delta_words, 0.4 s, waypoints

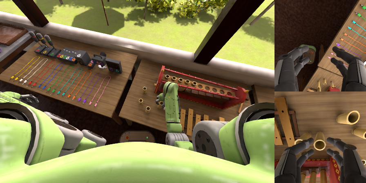R 212 799 298, 0 100 0, -95 0 32, 35, tips 18 -25 147, 18 26 146, -18 26 147, -18 -26 146. L -598 539 165, 0 100 0, -15 0 99, 64, tips 18 40 147, 18 -39 146, -18 -39 146, -18 40 146. Base. Head 0 63. Camera 926, 0 89 45, 100 0 0

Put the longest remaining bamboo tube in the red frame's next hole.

R right 1 down 16 close 16t500510500i500492500m500492500r500506500 L right 0 tipaway 0 open 1t500500500i500500500m500500500r500500500 B500500500
